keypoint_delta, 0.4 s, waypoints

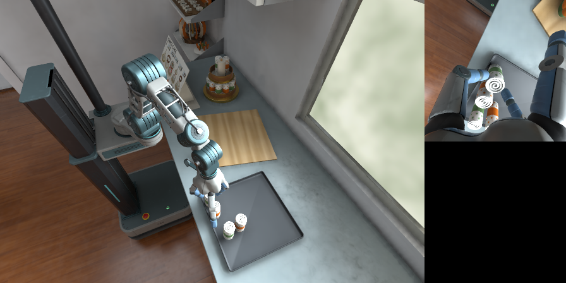R -24 768 359, 0 100 0, 99 0 14, 43, tips 0 -31 157, 124 0 139, 0 31 157, -123 0 139. Base. Camera 1683, -1 78 63, 100 2 0

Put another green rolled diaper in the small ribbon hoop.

R500496500506500501494500499t500503499i499500501m500496499r502500502 B500500500
